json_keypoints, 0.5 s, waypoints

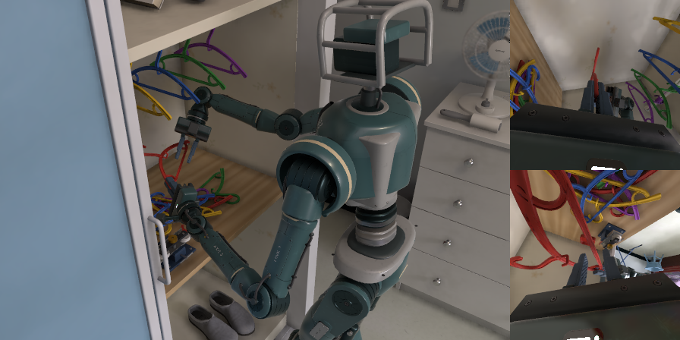R 600 72 217, -8 68 -73, -80 -48 -35, 28. L 548 194 209, 90 -40 16, -27 -21 94, 5. Base. Camera -388 1065 1084, 48 -68 -55, -82 -57 -1
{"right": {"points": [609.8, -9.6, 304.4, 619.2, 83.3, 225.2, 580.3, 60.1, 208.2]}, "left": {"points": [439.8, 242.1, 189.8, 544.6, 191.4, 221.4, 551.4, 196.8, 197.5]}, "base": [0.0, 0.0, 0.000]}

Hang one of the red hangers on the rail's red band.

{"right": {"points": [604.1, -48.1, 293.8, 635.2, 5.6, 188.3, 600.7, -25.0, 173.6]}, "left": {"points": [411.1, 261.5, 224.3, 521.3, 234.8, 264.8, 527.9, 246.4, 249.5]}, "base": [0.0, 0.1, 0.000]}
